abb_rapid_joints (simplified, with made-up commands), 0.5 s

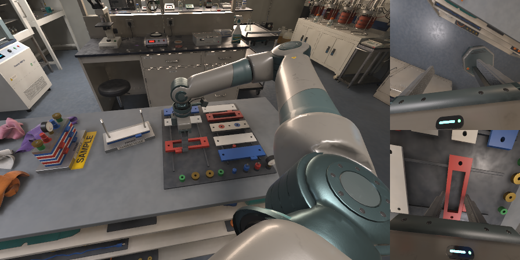R joints 99 63 -115 115 87 -74 -5, 519 -377 30, 0 0 -100, -83 56 0, 55. L joints 136 69 -95 121 -54 112 -121, 385 377 380, -1 -1 -100, 0 -100 1, 128. Torso joints 709. Base. Head -43 42. Camera 115 -57 580, 54 -51 -68, -69 -73 0
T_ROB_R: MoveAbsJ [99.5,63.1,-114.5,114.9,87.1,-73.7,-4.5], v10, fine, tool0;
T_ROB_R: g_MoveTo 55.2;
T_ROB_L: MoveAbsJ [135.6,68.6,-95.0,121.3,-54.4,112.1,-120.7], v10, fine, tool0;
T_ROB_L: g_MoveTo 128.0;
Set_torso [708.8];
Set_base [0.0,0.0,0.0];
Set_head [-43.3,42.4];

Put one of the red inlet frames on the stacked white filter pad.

T_ROB_R: MoveAbsJ [107.7,59.8,-111.1,112.0,96.2,-81.5,-9.1], v200, fine, tool0;
T_ROB_R: g_MoveTo 42.8;
T_ROB_L: MoveAbsJ [135.7,68.4,-94.9,121.0,-54.3,112.3,-120.8], v10, fine, tool0;
Set_torso [706.8];
Set_head [-43.2,42.3];
